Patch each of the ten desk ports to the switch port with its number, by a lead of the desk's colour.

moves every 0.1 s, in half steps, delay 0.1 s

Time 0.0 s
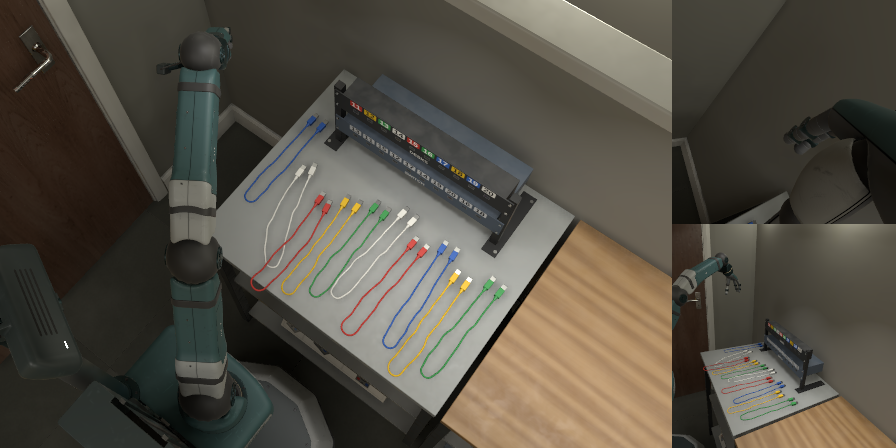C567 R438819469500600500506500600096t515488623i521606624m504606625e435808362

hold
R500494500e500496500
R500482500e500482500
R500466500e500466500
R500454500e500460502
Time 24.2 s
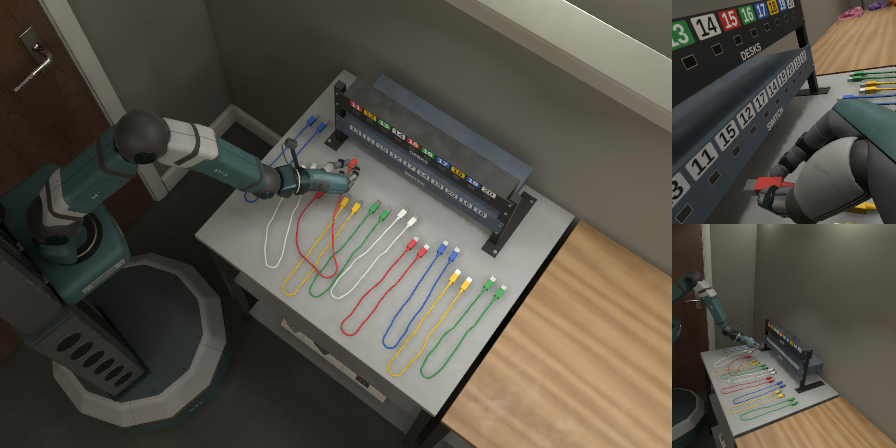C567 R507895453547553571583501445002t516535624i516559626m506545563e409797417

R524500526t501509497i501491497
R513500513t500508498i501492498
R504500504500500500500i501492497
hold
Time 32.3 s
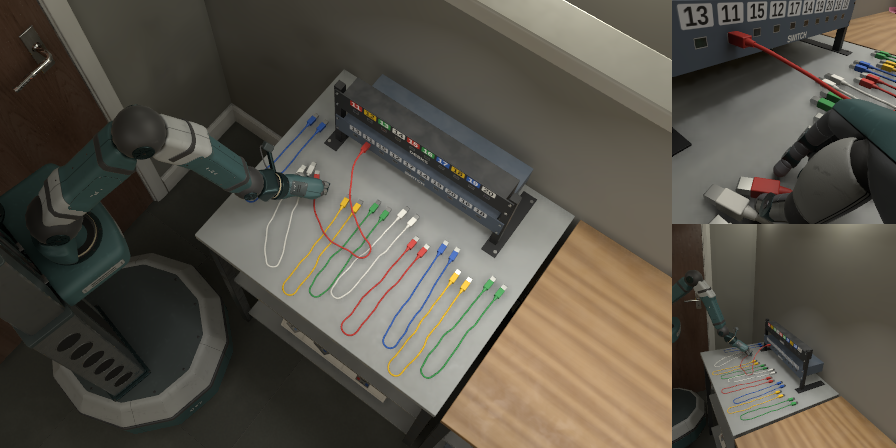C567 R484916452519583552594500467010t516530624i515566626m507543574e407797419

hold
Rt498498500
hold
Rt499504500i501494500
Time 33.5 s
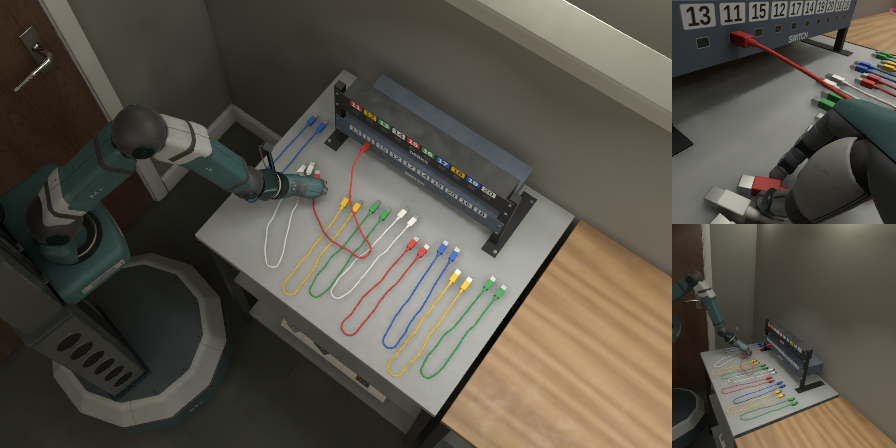C567 R484916452519583553594500467003t517532625i516558626m507543574e407797419

Rm500500497
R500506498502502498500t499508498m500500497
R500508498510508497500
R500510498517512493500m500500497
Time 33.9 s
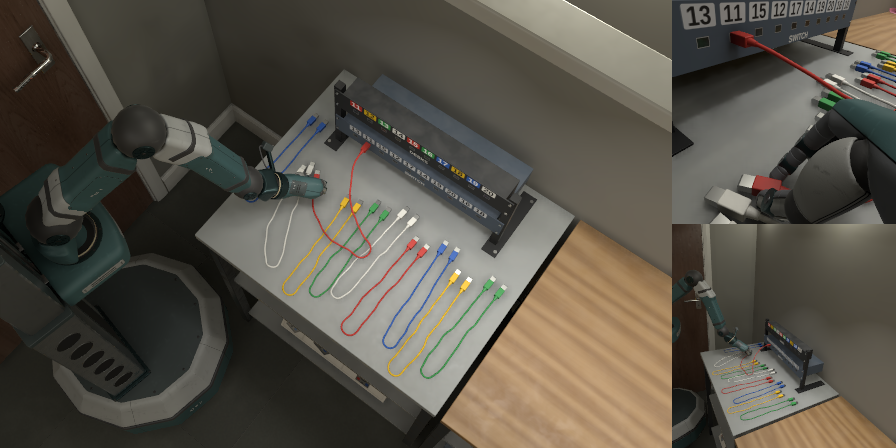C567 R484917452520583553594499466003t517532624i516557626m507544570e408797419

R498510498523516492500
R496512496525516490500m500500497
R496512496527516488500
R496512496527514486500m500500497
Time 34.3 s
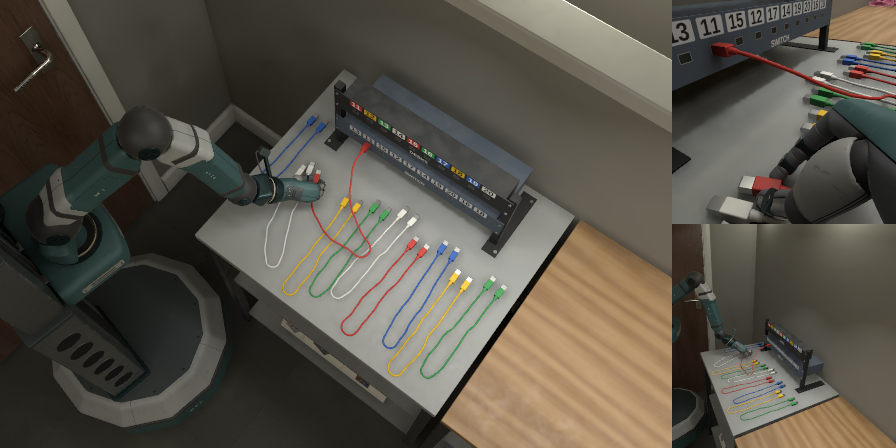C567 R484917452532571563590499456003t517533624i516557626m507544566e411801420

R498514498527514484500
R498512498525510486500
R498512498521508488500m500501498
R498510498515506491500
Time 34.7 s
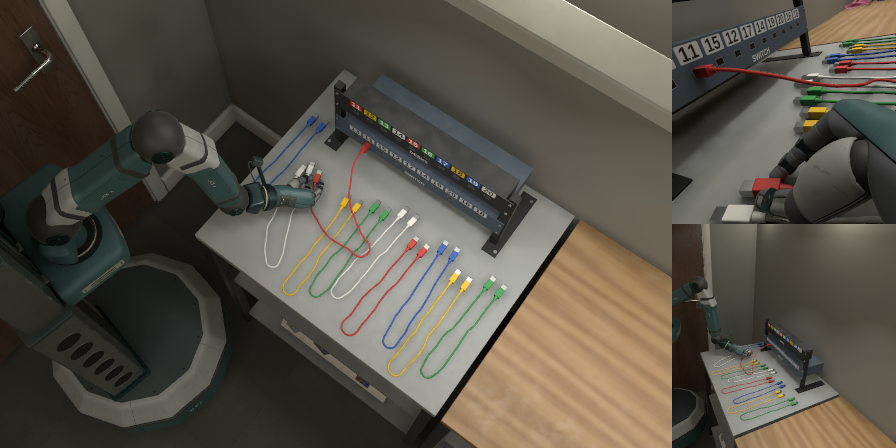C567 R484917452544554572585499448003t517532624i516557625m507544564e416807422

hold
hold
hold
R502488500t499514496i502488496m500500501
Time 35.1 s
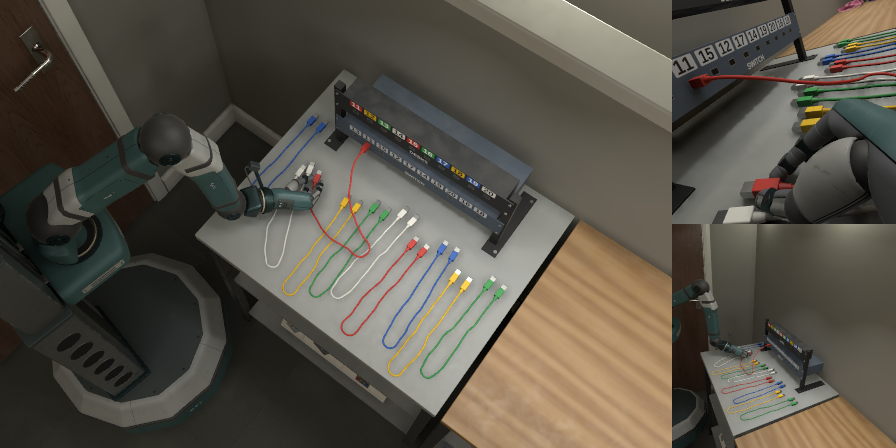C567 R484917452547549574584499446003t517533624i516557626m507545562e417809422

R502470500t500519493i503483493
R508444501t501516494i503484494
R514426503t501510497i502489496
R525410508500500498500t500508498i501491497m500500499
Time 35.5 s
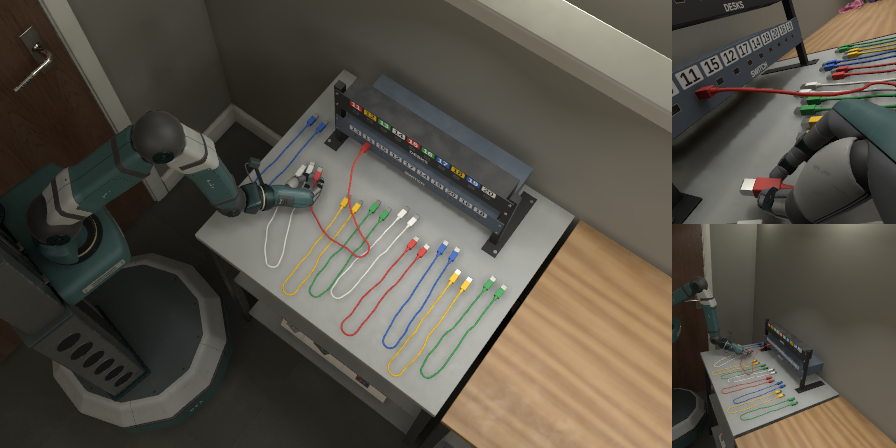C567 R485909452547549573584499446002t516534624i516557626m507545563e411801420

R533400513t501508498
R539394515
R541394517498498498500
R543396517
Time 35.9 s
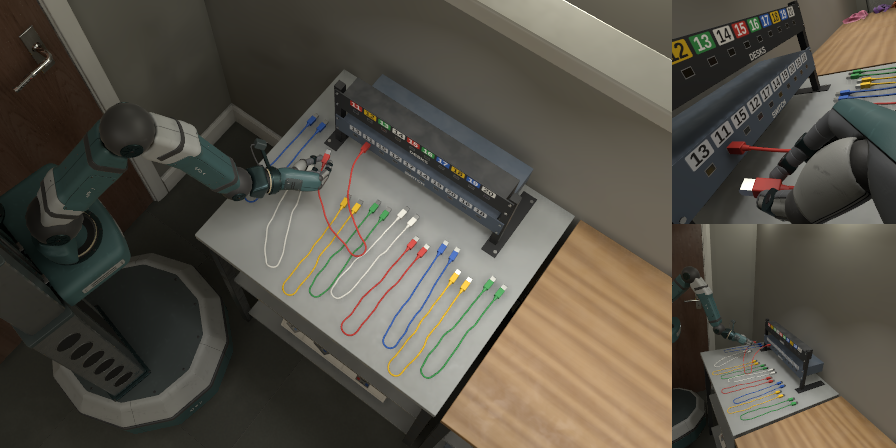C567 R491891454547548574585499447003t516533624i516557626m507545562e402791417

R543402517
R539422521500498498500
R534450525i501492498
R530476526500498498500
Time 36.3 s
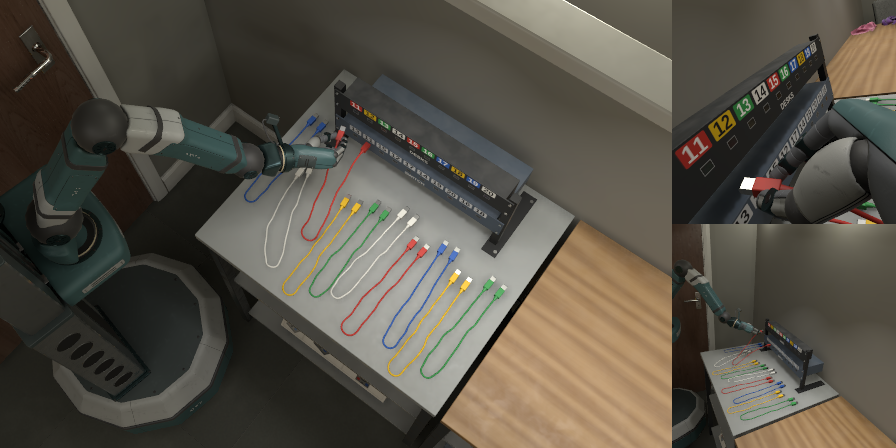C567 R500871458547549574585497448003t516533624i516557626m507545562e393785415

R522492524500498500500
R511498515
R504500504
hold
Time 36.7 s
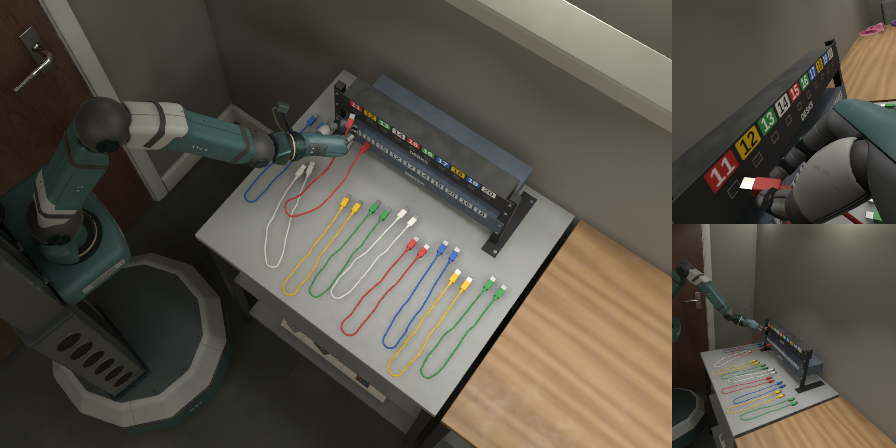C567 R505868463546548575586497449003t516533624i516557626m507545562e394786417

hold
hold
hold
hold
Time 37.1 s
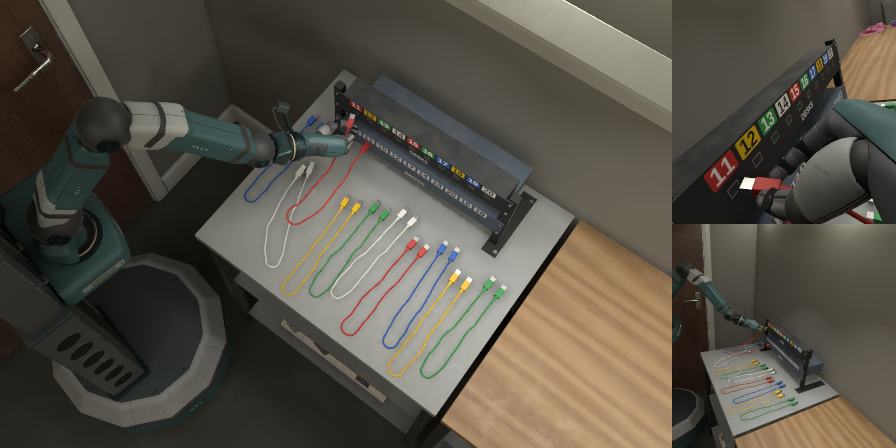C567 R505868463546548575586497449003t516533624i516557626m507545562e395786417

hold
hold
hold
hold
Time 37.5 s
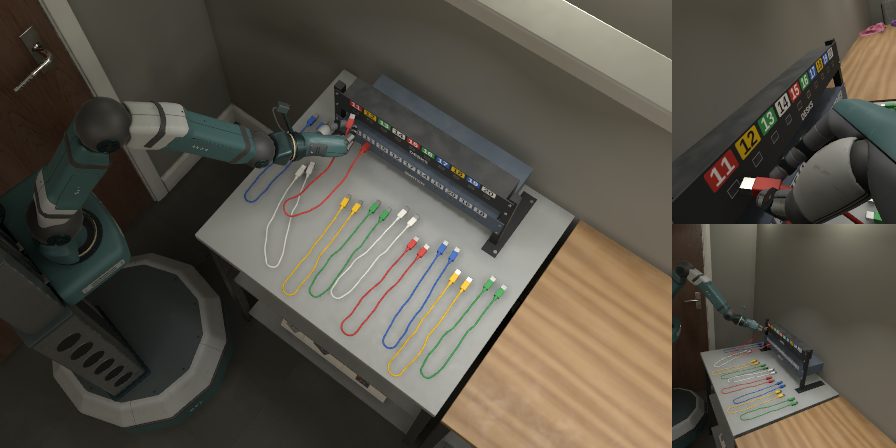C567 R505868463546548575586497449003t516533624i516557626m507545562e395786417

R500500500500500500500
hold
hold
hold
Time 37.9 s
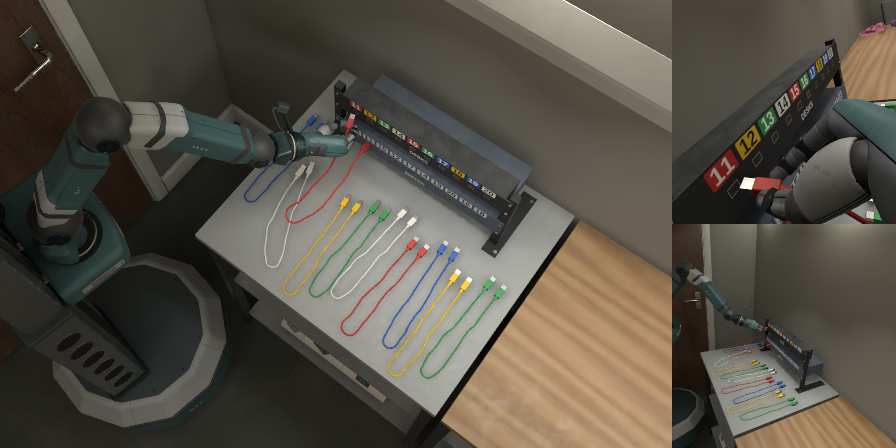C567 R505868463546548575586497449003t516533624i516557626m507545562e395786417

hold
hold
hold
R500500500496498502500
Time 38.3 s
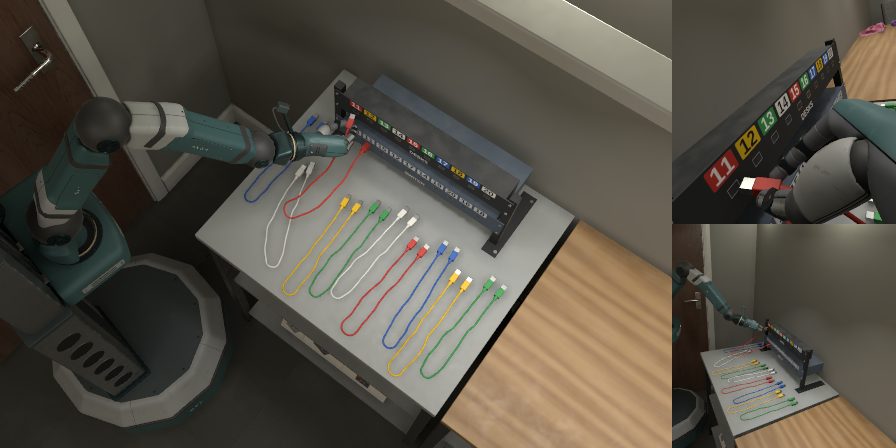C567 R505868463546548575586497449003t516533624i516557626m507545562e395786417

R502498502492498505500
R502496502487496509500
R502496502483494511500
R502498500483494509500
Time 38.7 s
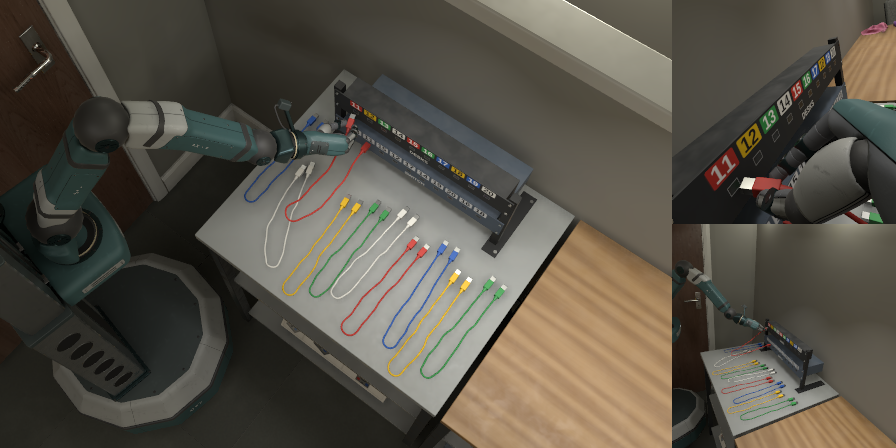C567 R505868463542555572587498451003t516533624i516557626m507545562e393785416

R502496500487494507500
R502498500491496507500
R502498500494498506500
hold
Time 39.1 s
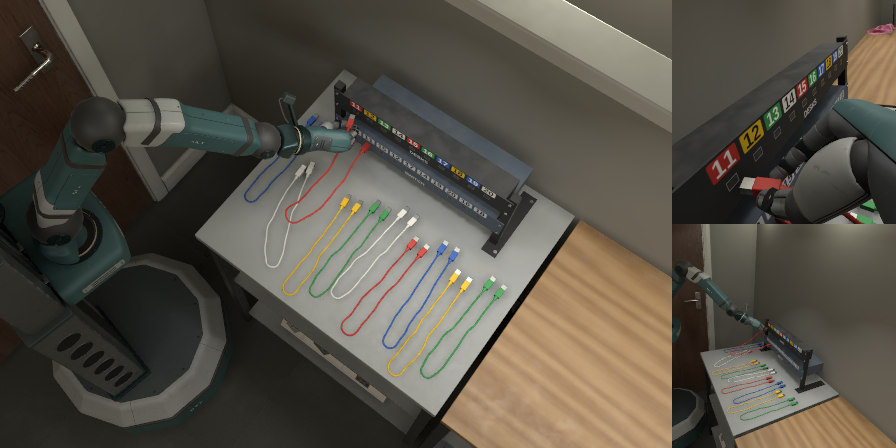C567 R505868463536563569589498454003t516533624i516557626m507545562e393785416

R500500500
hold
hold
hold
R504500504500500502500
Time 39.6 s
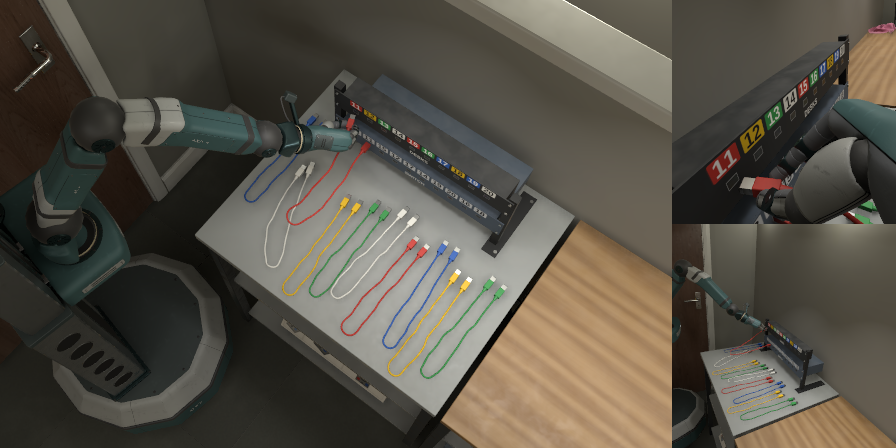C567 R505868463535564568589499455003t516533624i516557626m507545562e393785416

R505502508500500506500
R507500511
R505500508
R506500504
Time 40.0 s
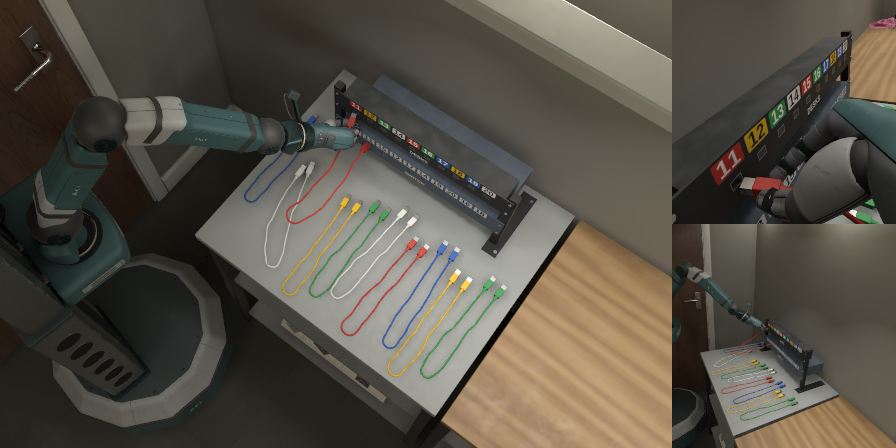C567 R506868464534565568589501455003t516533624i516557626m507545562e394785417

R506500502500500500500
R506500504
R506500506
R506500506
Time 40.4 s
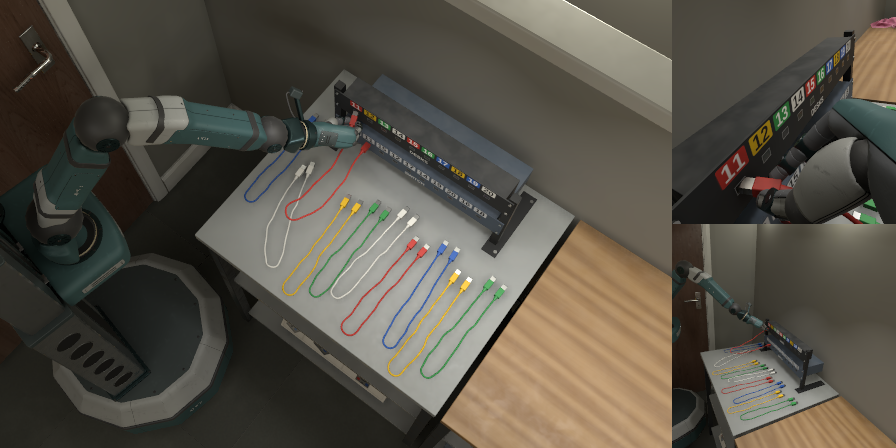C567 R507868465533565568589501455003t515533624i516557626m507545562e394786417

R505502508t503511497i502489496
R504502506500500500500t504513496i502488495
Rt505514496i503486495
Rt505516495i503485494
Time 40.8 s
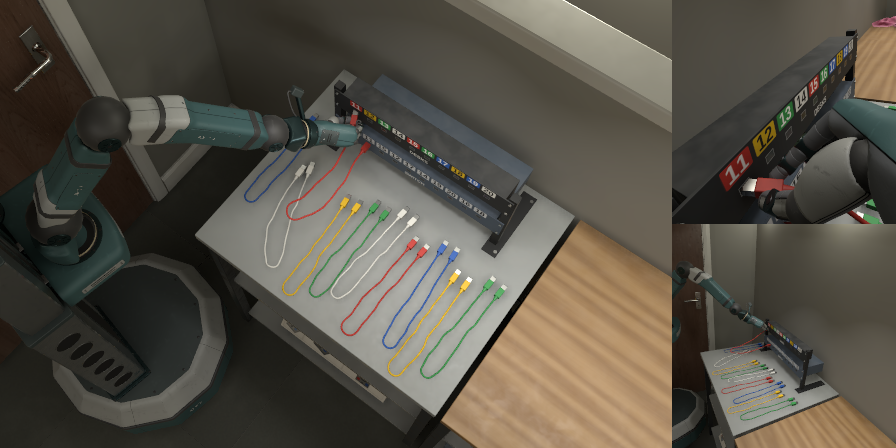C567 R507868466533565568590501455003t514533624i516557626m507545562e395786417

Rt505518494i503483493
Ri502481493
Rt505518494
Ri503482493
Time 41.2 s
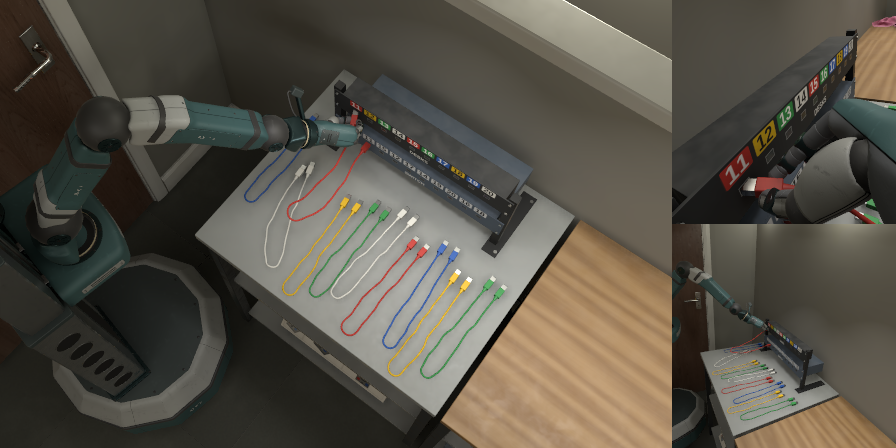C567 R507868466533565568590501455002t515534624i516557626m507545562e395786417

hold
hold
hold
hold
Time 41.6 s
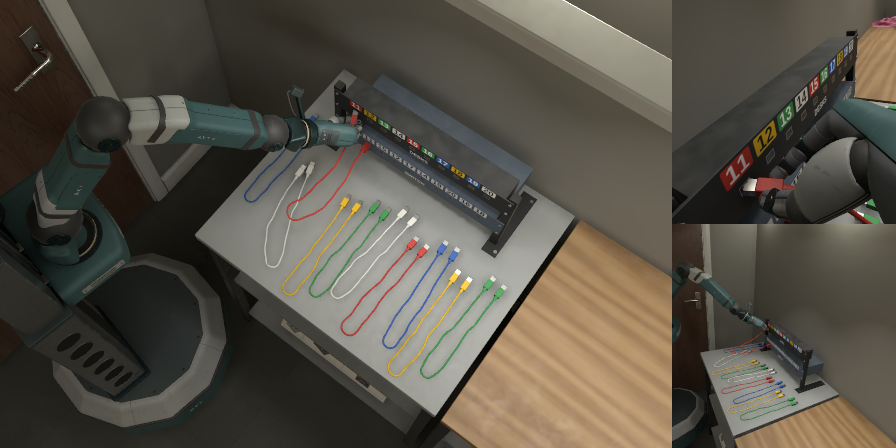C567 R507868466533565568590501455002t514534624i516557626m507545562e395786417

R506502500t507518494
R506502498
R506502498
hold
R500500506
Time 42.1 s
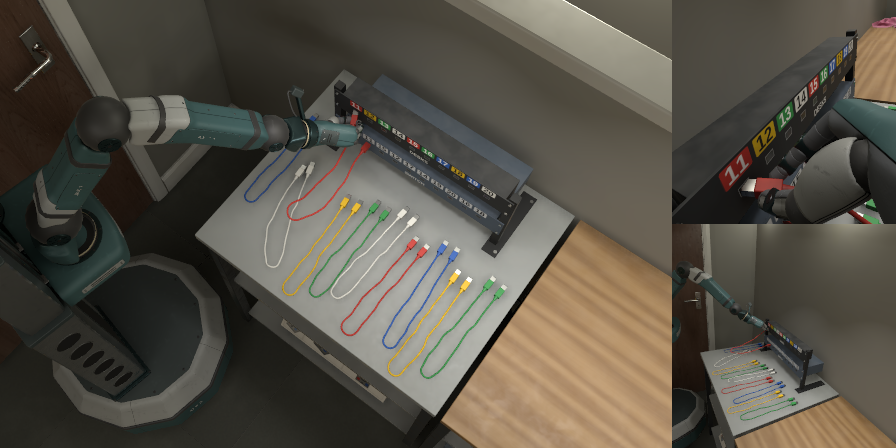C567 R508868466533565568590501455002t515533624i516557626m507545562e395786417

R491498509500498500500
R489498513
R489500515500498500500
R491500517500498500500
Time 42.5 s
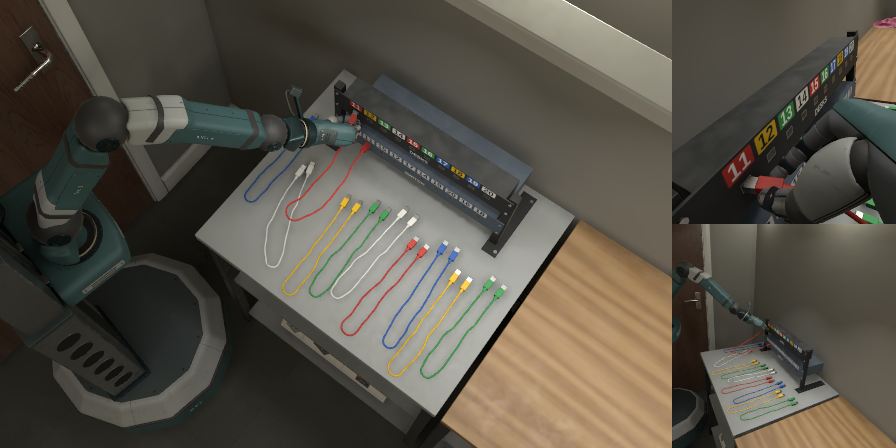C567 R506868466533565568590501456001t516535624i516558626m507545562e394786417

R493502517500498500500
hold
R497500514500498500500
Rt501517494
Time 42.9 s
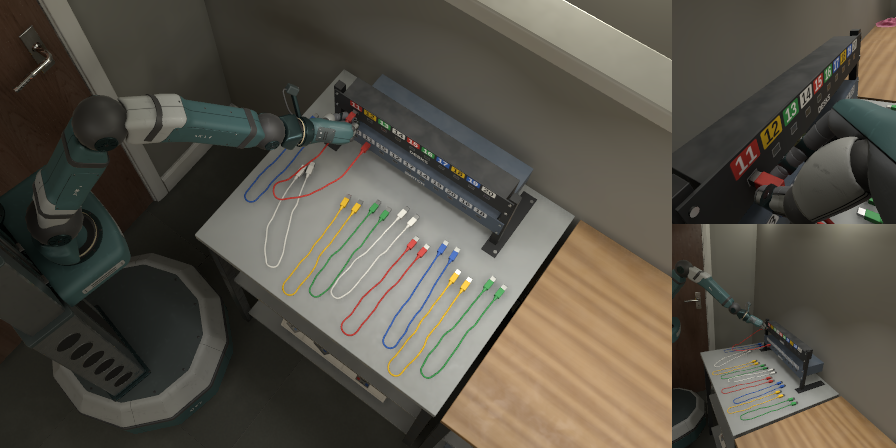C567 R505868467532565569590501457002t519535624i516558626m507545562e393785418

hold
hold
hold
hold
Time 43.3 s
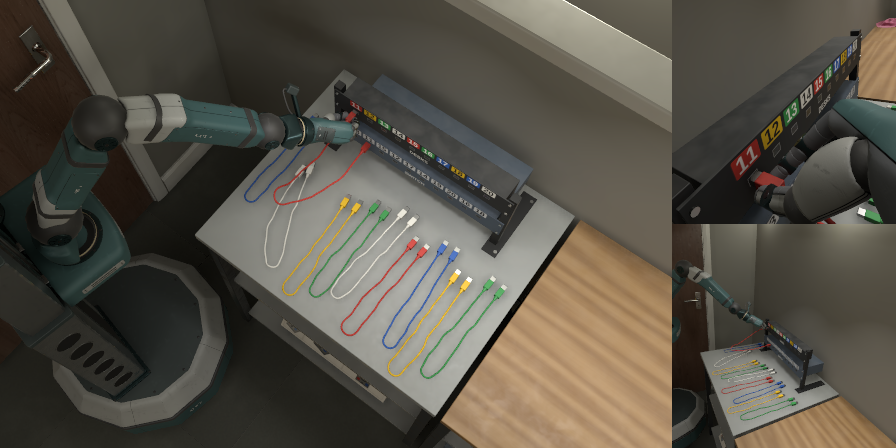C567 R505868467532565569590501457002t519535624i516558626m507545562e393785418

hold
R497502516t501526489i506471486m500500501
R496502520t503536481i509462477
R496502524500496500500t503536481
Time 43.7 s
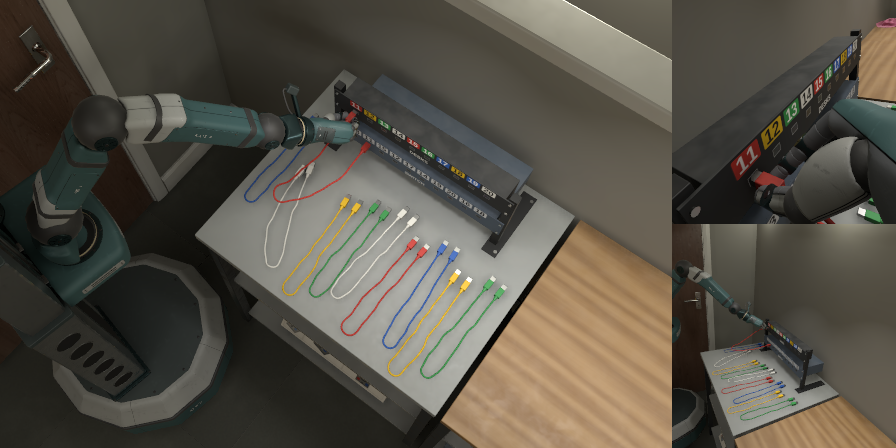C567 R505868468532565569590501457001t519535624i516558626m507545563e393785418

R498502530i509462477
R503502536500496500500t502536480i509461476
R507502539500496500500
R505502537500496500500
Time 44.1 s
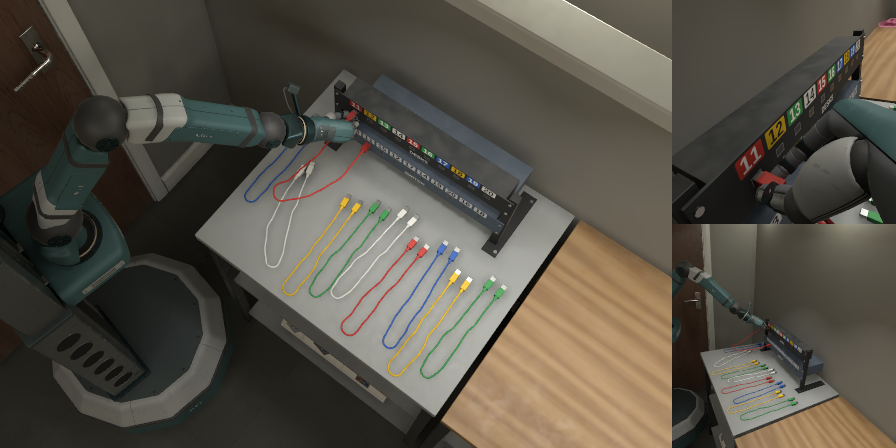C567 R506868469531565569591501458000t519536624i516558626m507545563e394786418

R500502530
hold
hold
hold
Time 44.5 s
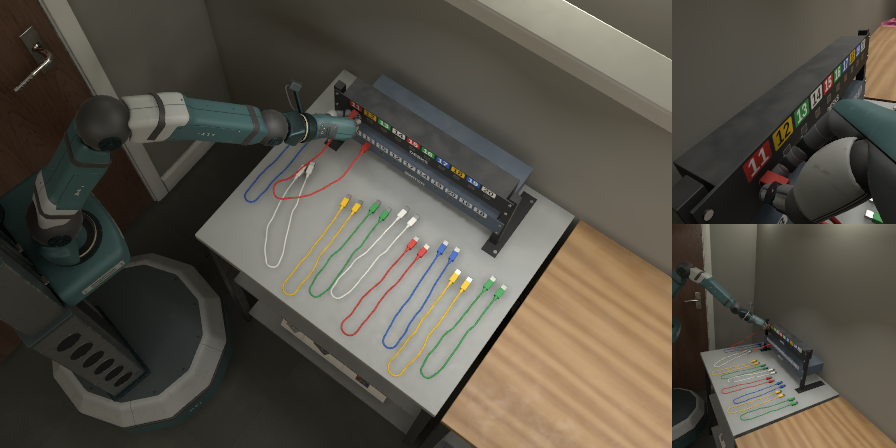C567 R506868470531565569591501458000t517538623i515560626m507545563e395786419

R500502526
hold
hold
hold
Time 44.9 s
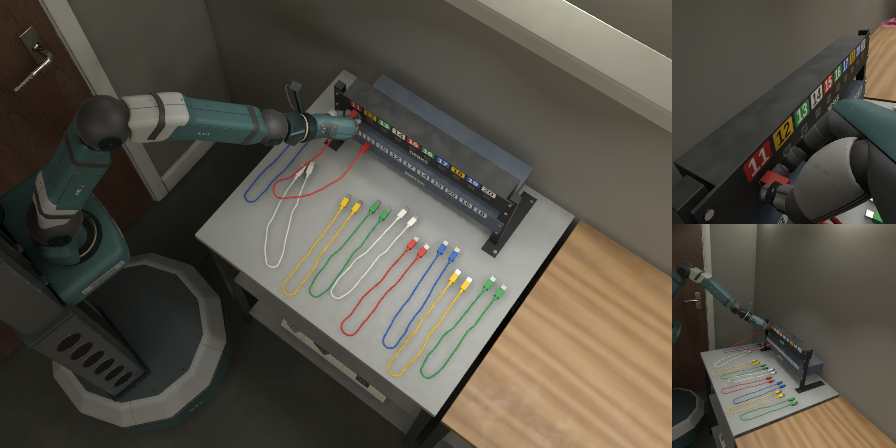C567 R506868470531565569591501458000t517538623i515561626m507545563e395786419

hold
R499502510500500500500t501518493i504477491
R498502494500502500500t501500500i500499500
R496504494t500498500i500502500
R496502498t499497500i499505500
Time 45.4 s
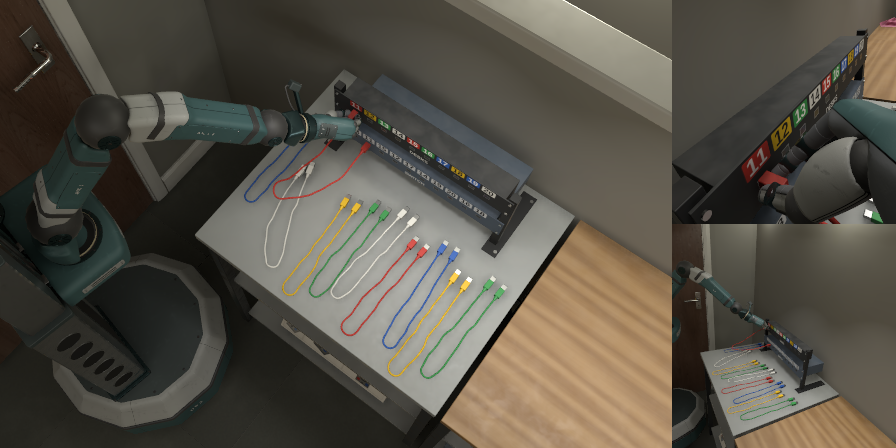C567 R506868469532565569590501457002t518535624i515561627m507545563e394786418

R495494492500500500500t498495500i499505499m500500502
R489484483500502500500t498494500i500503499m500499505
R482476473500504500500i500500499m500499503
R477470464502506500500t499499501m499499506
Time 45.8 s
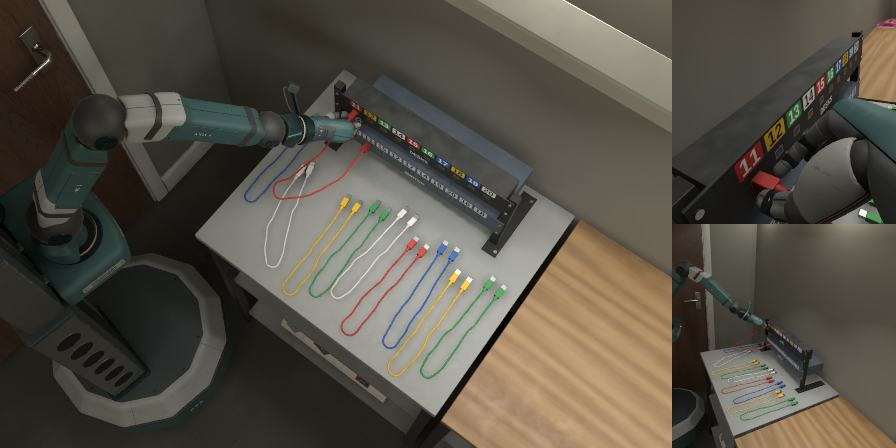C567 R504866467532566568590501456010t516530624i515566626m507544567e391784416

R468470445504510500500t499500501m499500505
R462468425506514502500i500499500m500500505
R457468412506518502500m500500502
R457470408508520503500m500500502
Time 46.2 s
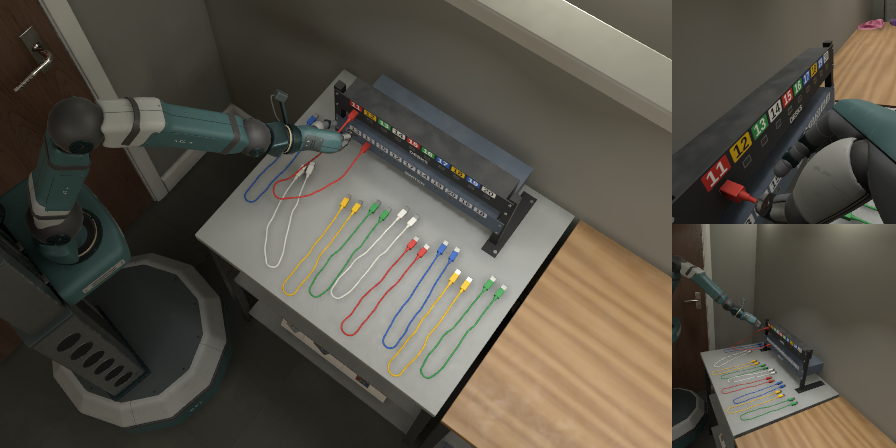C567 R499860456537564568587503451010t515529624i515565625m506543572e383779412

R464478419506518502500m500500502
R473482436504514502500
R482488452504510502500
R487490467504508500500
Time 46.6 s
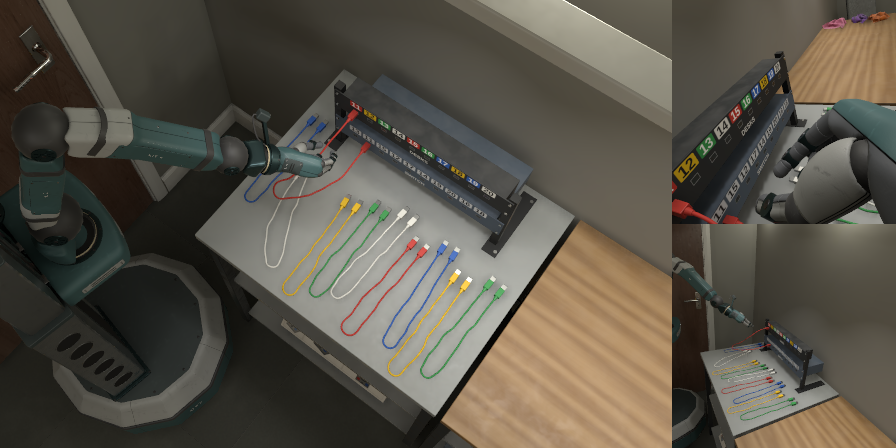C567 R491854438545561566579507440010t515529625i515565625m507543574e371774406

R493496481
hold
hold
hold
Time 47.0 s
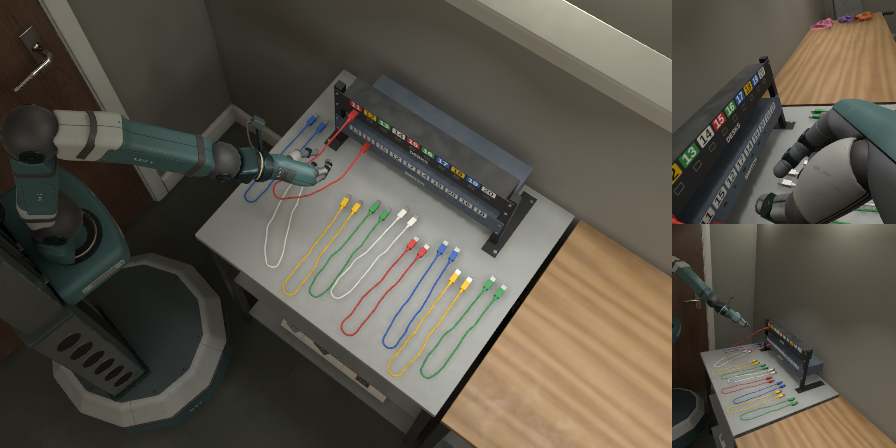C567 R489854435547560565578507438010t515529625i515565625m507543574e369774405

hold
hold
R500500498
R500500498500500500500
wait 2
R506520498t500505500i500495500
R510544495500500498500
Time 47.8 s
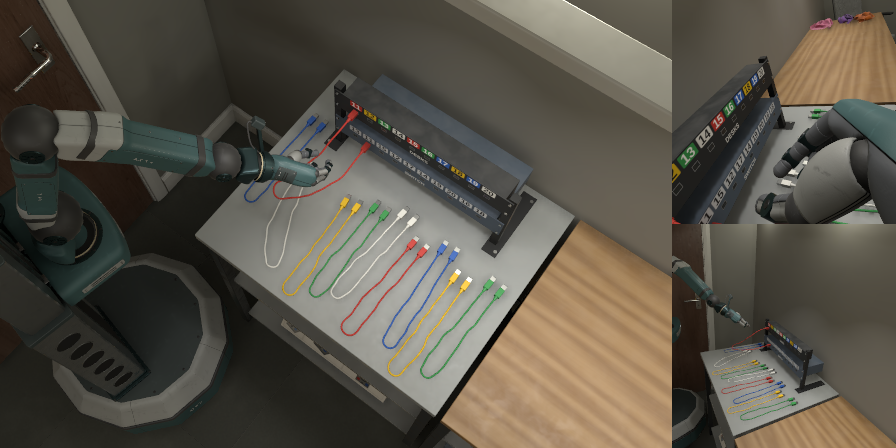C567 R490855435547560565578507437008t515530625i515564625m507543574e370774405

R519574493500502496500t500505500i501495500
R521590492500502496500t501504499i501495499
R523598490500502494500t501515495i502485495m500500498
R525600490502504494500t500506498i500495498m500500499
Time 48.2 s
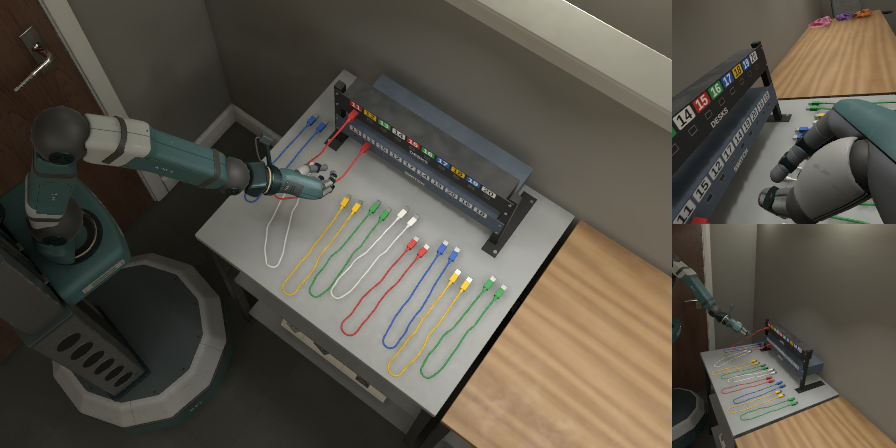C567 R494872433549559564577505437000t516539623i517554624m507543574e385779407

R525600490502504494500t501511496i502490496m500500498
R523598490500502494500t500504499i500497499m500500497
R521598488500502494500t500497501i500503501m500500497
R521596488500504494500t500494502i499506502m500500503
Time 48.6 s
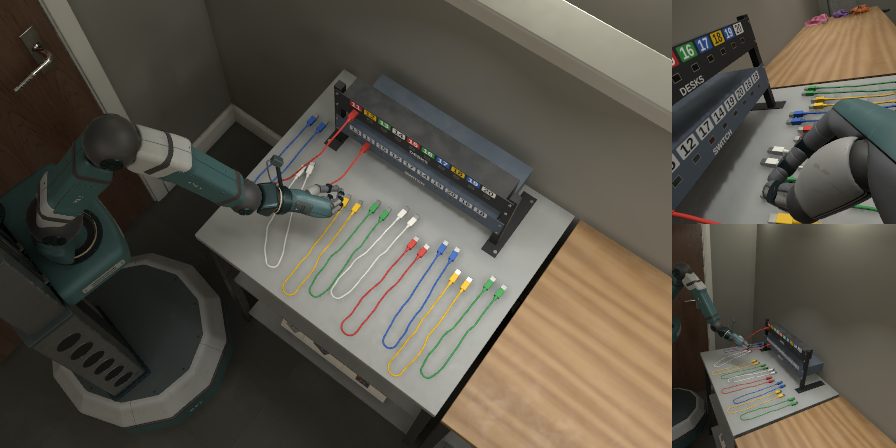C567 R499893431553556564576502435000t515541623i517553624m507543571e403791409

R515582489502502494500t500499501i500502501m500500502
R509564493500502496500t501507498i501494498m500501500
R504546494500502496500t500499500i500502500m500500501
R502532494t499496501i499503501
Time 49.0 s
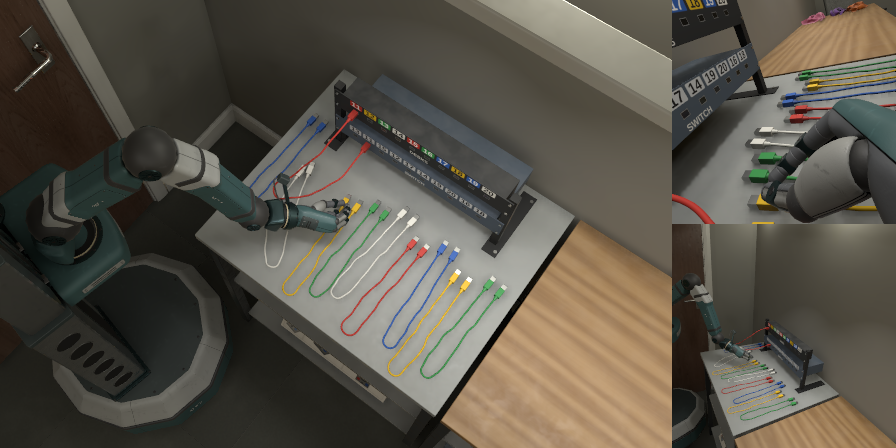C567 R501907430555554564575501434000t516541623i517553624m507544572e412800410

R500518496
hold
hold
hold
Rt500492500i499508500
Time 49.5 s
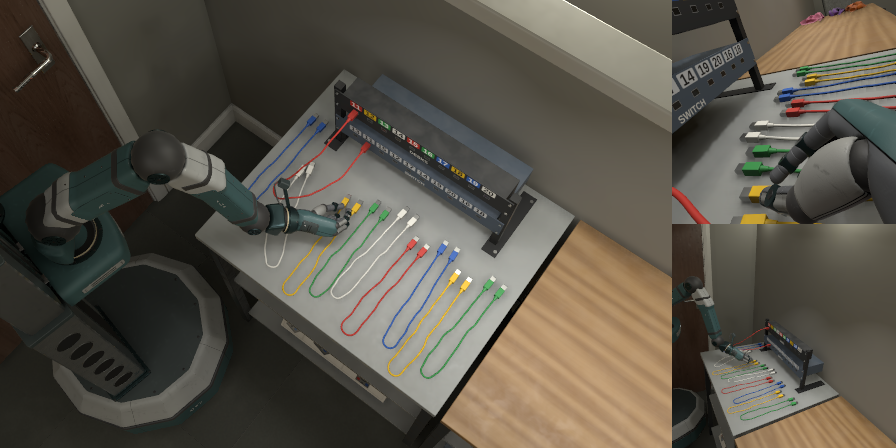C567 R502910429556553563575500434000t515536624i516557625m507543574e415804410

R502500500
R508508497
R515516491500502500500
R517522491
